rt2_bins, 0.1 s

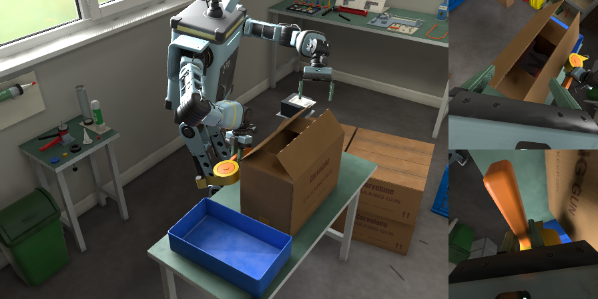R 240 -373 169, -3 -33 -94, 92 -39 10, 22. L 532 -212 439, 7 -67 -74, -99 -10 0, 110. Base. Camera 727 -1813 1293, -29 77 -57, 94 33 -3

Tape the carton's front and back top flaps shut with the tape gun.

0 123 111 133 129 124 125 255 128 128 128 128 128 128 0 128 128 128
